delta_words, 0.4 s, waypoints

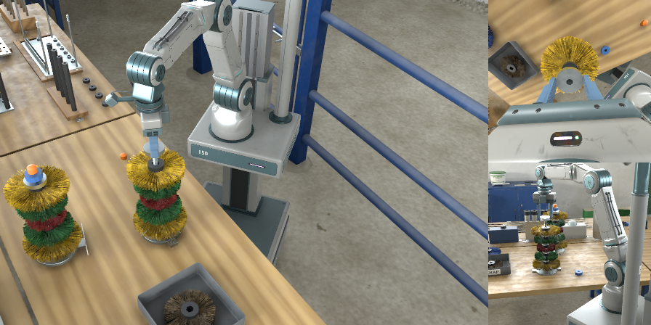R -192 825 1017, 1 100 1, -21 -1 98, 52. Base. Camera 1944, 3 65 76, 100 -5 0

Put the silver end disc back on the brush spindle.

R down 36 away 1 close 10 B500500500
